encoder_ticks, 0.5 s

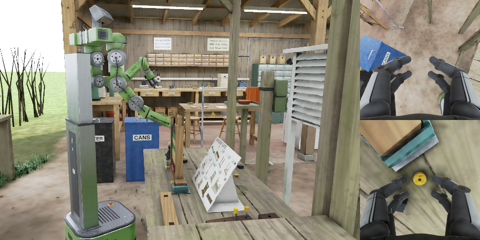R joints 33 1 29 36 158 78 5, 400 -407 720, 0 1 -100, -49 87 1, 50, tips 19 -33 147, 18 33 147, -18 33 146, -18 -33 147. L joints 5 4 73 51 139 113 -146, 671 265 1208, 56 12 -82, -14 -96 -23, 37, tips 18 27 147, 18 -26 146, -18 -26 146, -18 26 146. Torso joints 841. Base. Camera -765 -1966 1364, 60 78 -18, 79 -61 1
2429,2061,2378,2454,3848,2935,2109,50,19,-33,147,18,33,147,-18,33,146,-18,-33,147,2106,2099,2876,2623,3629,3338,387,37,18,27,147,18,-26,146,-18,-26,146,-18,26,146,841,0,0,2048

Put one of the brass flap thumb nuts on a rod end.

2430,2069,2364,2449,3854,2917,2115,49,19,-32,147,18,31,147,-18,32,146,-18,-31,147,2105,2098,2876,2623,3628,3339,387,37,18,26,147,18,-26,147,-18,-26,146,-18,26,146,841,0,0,2048
